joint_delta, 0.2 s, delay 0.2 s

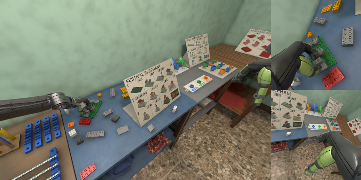R joints 92 67 -56 114 -101 96 -138, 451 -308 356, -1 0 -100, 100 1 -1, 96, tips 15 -12 123, 21 106 124, 4 106 125, -13 107 122, -28 104 102. L joints 94 73 -121 100 54 -32 48, 496 398 44, 2 2 -100, -100 5 -2, 25, tips 15 -27 124, 24 -66 125, 6 -67 125, -10 -41 61, -22 -41 55. Torso joints 399. Base. Camera 106 14 597, 75 13 -65, 17 -99 0

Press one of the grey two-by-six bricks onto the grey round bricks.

L530517511518539468461501t500500500i500500500m501500500r500500503l501502503 B500500500
